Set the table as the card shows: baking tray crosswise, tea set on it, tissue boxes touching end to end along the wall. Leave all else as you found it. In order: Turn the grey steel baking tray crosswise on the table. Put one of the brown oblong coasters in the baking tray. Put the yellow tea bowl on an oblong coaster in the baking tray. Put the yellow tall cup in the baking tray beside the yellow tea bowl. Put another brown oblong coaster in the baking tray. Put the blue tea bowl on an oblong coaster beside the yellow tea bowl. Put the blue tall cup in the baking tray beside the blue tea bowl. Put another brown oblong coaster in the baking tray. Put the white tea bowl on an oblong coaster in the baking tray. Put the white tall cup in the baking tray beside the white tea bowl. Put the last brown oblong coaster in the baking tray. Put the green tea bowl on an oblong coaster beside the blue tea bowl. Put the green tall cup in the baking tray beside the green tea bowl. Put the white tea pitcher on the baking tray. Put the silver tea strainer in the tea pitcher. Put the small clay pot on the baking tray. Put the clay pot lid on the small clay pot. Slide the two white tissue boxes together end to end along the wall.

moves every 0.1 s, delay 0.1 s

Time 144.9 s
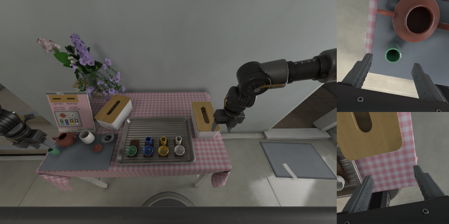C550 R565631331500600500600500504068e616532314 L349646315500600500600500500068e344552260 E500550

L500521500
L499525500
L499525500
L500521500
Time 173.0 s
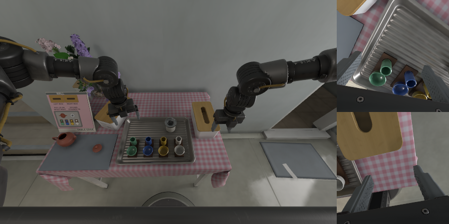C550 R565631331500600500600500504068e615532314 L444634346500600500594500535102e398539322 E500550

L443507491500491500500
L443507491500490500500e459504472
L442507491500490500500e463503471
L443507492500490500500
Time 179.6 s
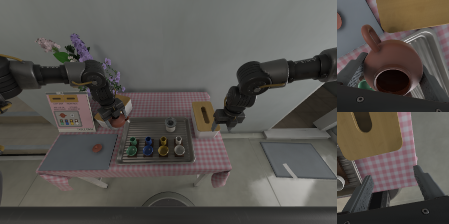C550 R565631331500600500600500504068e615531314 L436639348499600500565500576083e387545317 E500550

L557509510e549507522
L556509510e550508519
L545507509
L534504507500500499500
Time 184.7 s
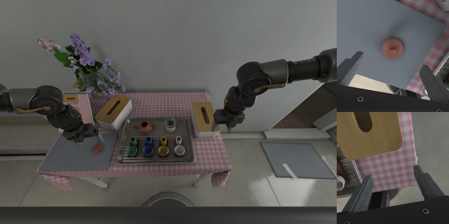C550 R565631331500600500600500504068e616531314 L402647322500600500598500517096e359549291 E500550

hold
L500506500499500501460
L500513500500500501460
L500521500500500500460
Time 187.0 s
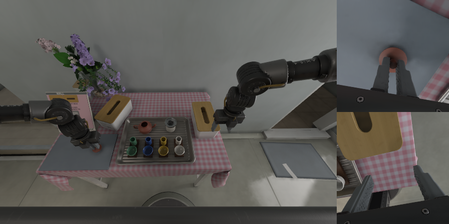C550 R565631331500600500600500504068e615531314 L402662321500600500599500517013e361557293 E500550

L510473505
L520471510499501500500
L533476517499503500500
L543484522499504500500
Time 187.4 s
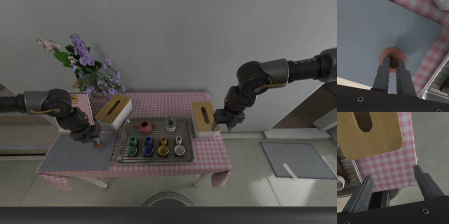C550 R565631331500600500600500504068e616531314 L408651325500600500599500516013e362551296 E500550

L549489526500504500500
L552491527500504500500e543492538
L553492526500504500500
L553492527501504500500
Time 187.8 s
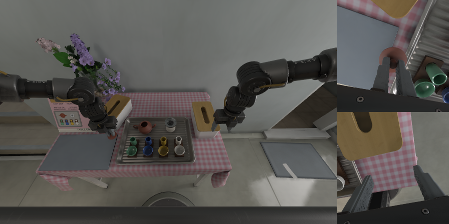C550 R565631331500600500600500504068e615531314 L427647334500600500599500510013e377549310 E500550

L553492526501504500500
L552492527500504500500
L553491527500504499500
L550492525500504500500
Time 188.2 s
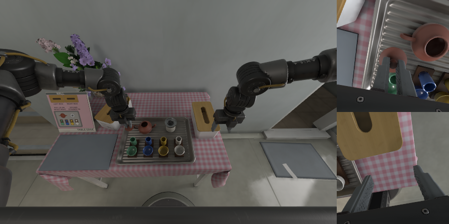C550 R565631331500600500600500504068e615531314 L449644346500600500600500505013e397547322 E500550

L542493521501504500500
L531495515501503500500e532494508
L516497508e517496504
L505499503
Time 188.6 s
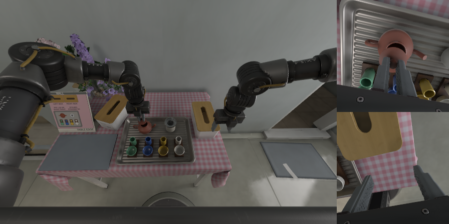C550 R565631331500600500600500504068e615531314 L465641353500600500600500500013e415545328 E500550

hold
hold
hold
L500506500
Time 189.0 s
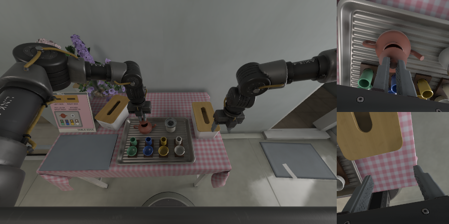C550 R565632331500600500600500504068e615532314 L465642354500600500600500500013e417546328 E500550

L499513499
L499518499
L499517500
L500513500
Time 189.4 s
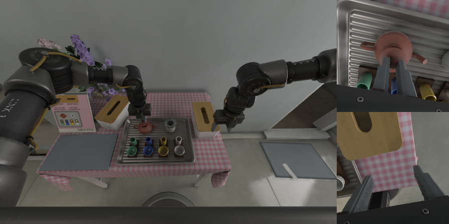C550 R565632331500600500600500504068e615532314 L465647354500600500600500500013e417549328 E500550

L500508500
L500504500
hold
hold
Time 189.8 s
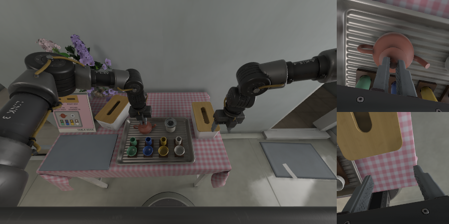C550 R565632331500600500600500504068e615532314 L465650354500600500600500500013e417552329 E500550

hold
L500500499500500500540
L500500499500500500540
L500500500500500500540
L500500500500500500540
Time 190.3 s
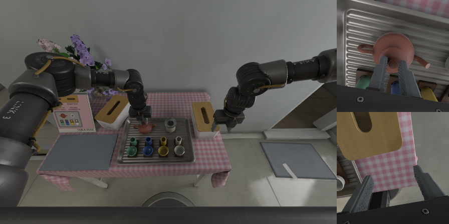C550 R565632331500600500600500504068e615532314 L465650354500600500600500500028e417552329 E500550

L500500500500500500533
hold
hold
hold
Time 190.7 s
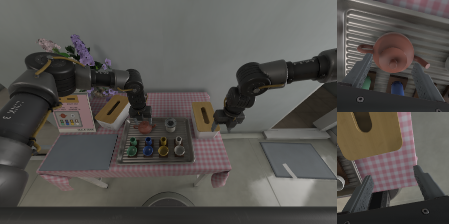C550 R565632331500600500600500504068e615532314 L465650354500600500600500500068e417552329 E500550

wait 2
L499492500
L497484499
L489477497500502500500
L479475494500505500500
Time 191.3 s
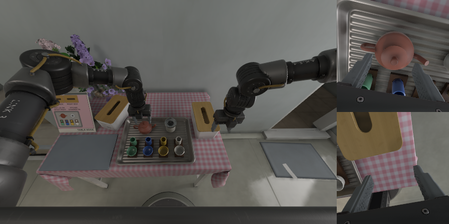C550 R565632331500600500600500504068e615532314 L464646353500600500600500500068e416550328 E500550

L466477491500508500500
L457482488499510500500
L451486487499511500500e455483481
L449488486499511500500
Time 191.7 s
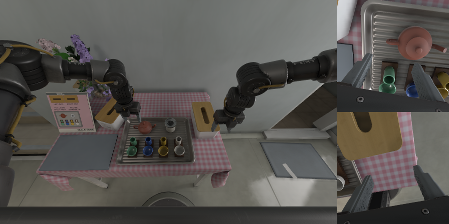C550 R565632331500600500600500504068e615532314 L450638350500600500599500488068e403543324 E500550

L449488486500511500500
L451487487500510500500
L460490489500508500500
L472493492499506500500
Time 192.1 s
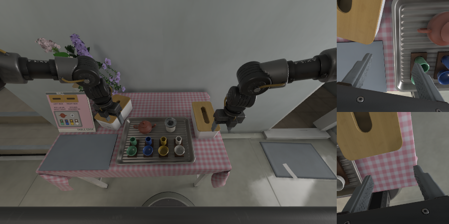C550 R565631331500600500600500504068e615531314 L429632344500600500596500474068e385537315 E500550

L486497496
hold
L500500500500500501500
hold
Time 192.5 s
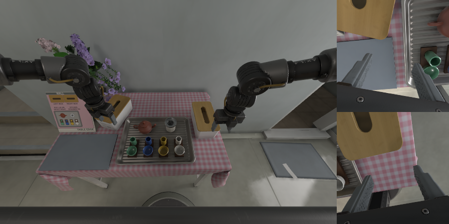C550 R565631331500600500600500504068e615531314 L424631343500600500595500470068e379536310 E500550

hold
B504500500
B516500500
B531500500
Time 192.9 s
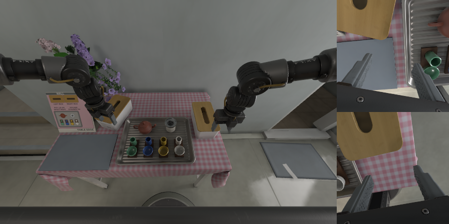C550 R565631331500600500600500504068e615531314 L424631343500600500595500470068e380536311 E500550

B544500499
B553500499
B553500499
B548500499
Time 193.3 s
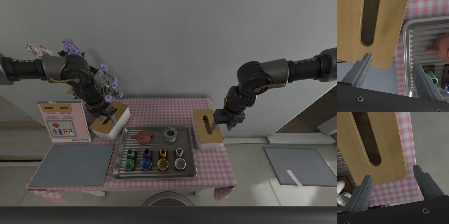C550 R565631331500600500600500504068e615531310 L424631342500600500595500470068e379536307 E500550

B538500499
B522500500
hold
hold
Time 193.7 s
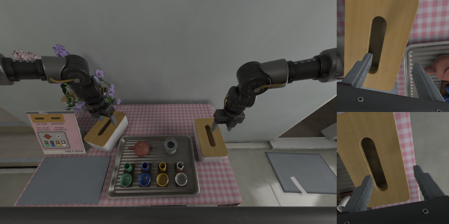C551 R565631330500600499600500504068e615531312 L424631342500600499595500470068e380536309 E500550

hold
hold
hold
R500508503 L500508502
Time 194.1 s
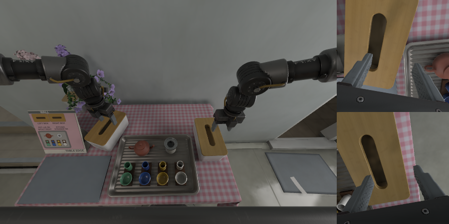C550 R565631331500600500600500504068e615531314 L424631343500600500595500470068e380536311 E500550

R500514501 L500514501
R499523501 L499523501
R499529503 L499529502
R499529503 L499529502
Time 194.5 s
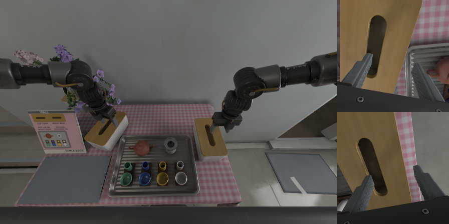C550 R565638332500600500600500504068e615535316 L424638344500600500595500470068e380540312 E500550

R500523502 L500524501
R500516500 L500516500
R500510499 L500510499
R500505499 L501505499
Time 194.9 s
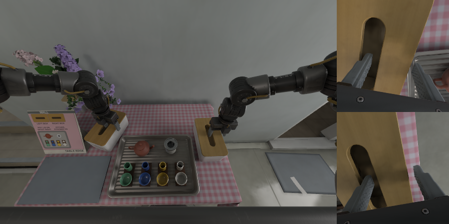C550 R565647332500600499600500504068e613543317 L424647344500600500595500470068e381546313 E500550

L500502500
hold
hold
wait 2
R500500500500500500460 L500500500500500500460
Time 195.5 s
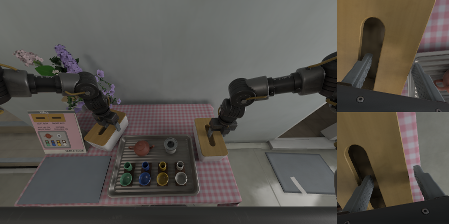C550 R565647332500600500600500504068e613544317 L424648344500600500595500470068e381548313 E500550

R500500500500500500460 L500500500500500500460
R500500500500500500460 L500500500500500500460
R500500500500500500460 L500500500500500500460
R500500500500500500460 L500500500500500500490
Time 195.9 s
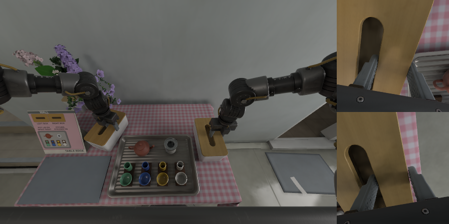C550 R565648332500600500600500504048e613544317 L424648344500600500595500470048e381548313 E500550

R500500500500500500490 L500500500500500500490
R500500500500500500490 L500500500500500500490
R500500500500500500490
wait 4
R500498502 L500498500
R501495506500501500500 L501496501500501500500
R503495518500503500500 L502495504500504500500
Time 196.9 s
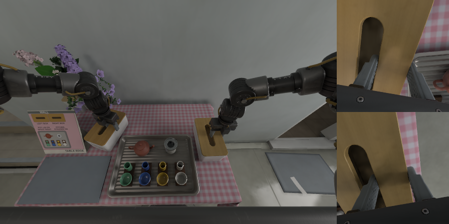C550 R565647332500600500600500504048e613544317 L424647344500600500595500470048e381547313 E500550

R505496529500506500500e494495503 L503495507500507500500
R506497537500507500500 L505496510500509500500
R506497540501509500500 L506497513500511500500
R504499538501510500500 L508498514500512500500
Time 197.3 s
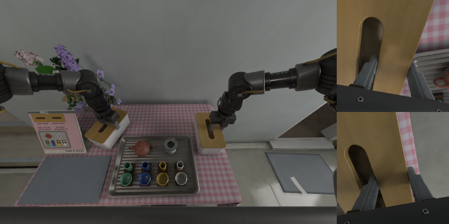C550 R567646343500600499600500497048e611543319 L425646346500600499592500461048e383547314 E500550

R502499537501511500500 L510498513501513500500
R497499533501513500500 L511499513501513501500
R492498528501515500500 L511499513501512501500
R487499522500516500500 L513499512500512500500
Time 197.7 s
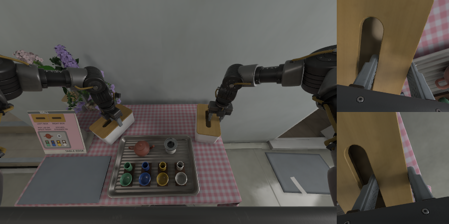C550 R567646358500600499598500481048e605545322 L429646352500600500584500445048e388546317 E500550

R485499517500516500500 L513499512500512500500
R483499514501516500500 L513499512501512500500
R481499512501516501500 L513499512501512500500
R480499509500516501500 L513499512501512501500e519495508
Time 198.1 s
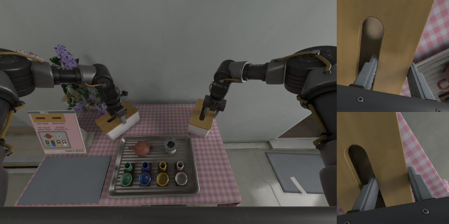C550 R562646366501600499591499459048e597547325 L434646357500600500573500432048e395546321 E500550

R479498509500517500500 L514499513500512501500
R478499509501517500500 L514498513500512500500
R477499508501516500500 L513498512500512500500
R477499507500516500500 L512499512501512500500
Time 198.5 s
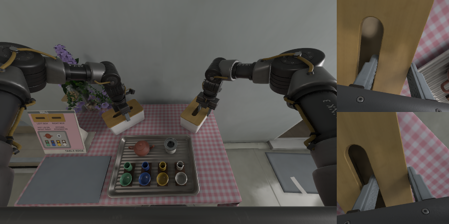C550 R553646370500600500579500438048e588550327 L439646362500600499560500420048e403545324 E500550

R477498508500516501500 L513499513501512500500
R476499508501517501500 L513499513501512500500
R476500508501517500500 L513499513500512500500
R475499508500517500500 L513499514501512501500
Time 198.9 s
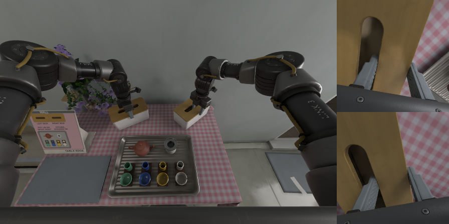C550 R544646373500600500562500421048e579553329 L445646368500600500545500411048e411545327 E500550

R475498509500517500500 L512498514501512501500
R475498509501516500500 L511498514501512500500e517506504
R474499509501516500500 L512498514500512500500e518509504
R474499510501517500500 L512499514500513500500e522508503
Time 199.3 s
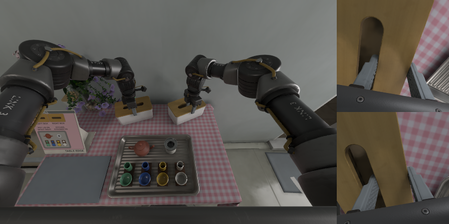C550 R534647377500600499541499409048e566556330 L450646373500600500529500404048e419547328 E500550

R474501510500518500500 L512500514501513500500e524505503
R475499511500517500500e449508492 L511497516501512500500e522504501
R475500509501516500500e445514487 L511499513501511500500e522508502
R480501508501514500500e453517487 L508501509501509500500
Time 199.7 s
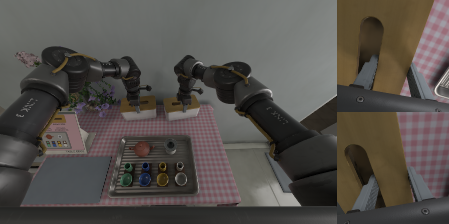C550 R523648381500600499517499401048e547560328 L455647380500600500511500401048e428550330 E500550

R484496508501510500500e464510488 L506497508501506500500
R491497504 L503499503
R497497502501501500500 L502498501
hold
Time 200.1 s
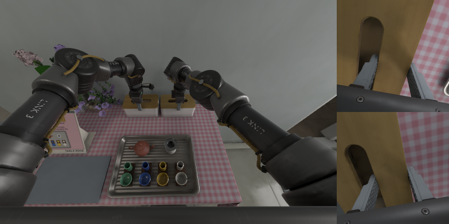C550 R516646383500600499503499400048e533564323 L457646383500600500502500400048e434551330 E500550

hold
hold
R499500500 L501500500
R498501500e500500500 L502501500
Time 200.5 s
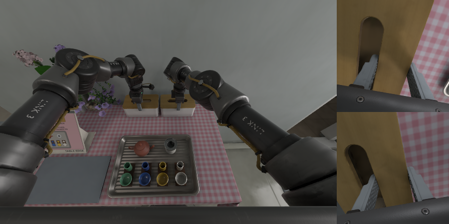C550 R516646384500600499502500400048e533564324 L457646383500600500502500400048e434551330 E500550

R497503500501501500500e500500501 L504503500
R496503500e502499500 L504503500
R496502500e501499500 L504502500
R496501499e500498501 L504501500
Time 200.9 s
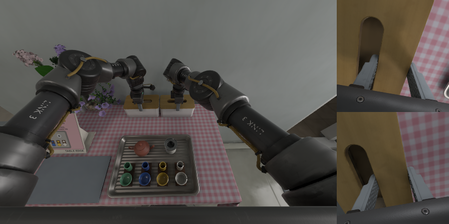C550 R515647384500600500501500400048e533564324 L458647383500600500502500400048e435552330 E500550

R497501499e501497501
Re501498501 L503501499
Re500499501
R497502499e500500500
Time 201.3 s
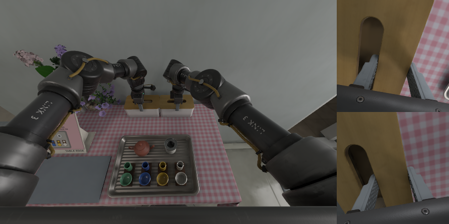C550 R515648384500600501501501400048e534563324 L459648383500600500502500400048e436553331 E500550

Re498500501
Re498501500
Re498501500
Re498501500
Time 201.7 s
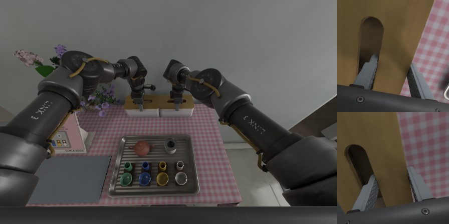C550 R515648384500600500501500400048e534562324 L459648383499600500503500400048e436553331 E500550

Re499502500
Re500501501
hold
hold
